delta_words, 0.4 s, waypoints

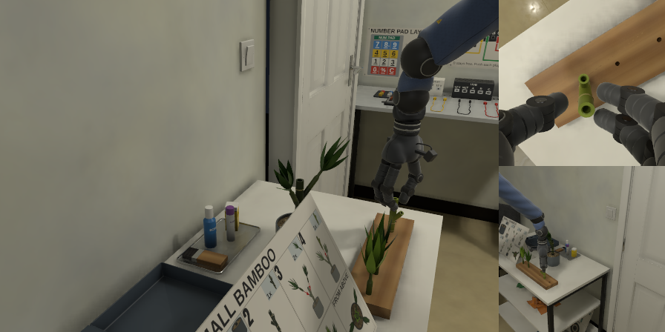R 370 493 953, 0 100 0, -87 0 -49, 28, tips 0 -26 177, 15 25 178, -15 24 178. Base. Camera 613, 0 39 92, 100 1 0

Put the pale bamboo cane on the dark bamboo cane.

R right 0 close 15t500509500i500493500m500493500
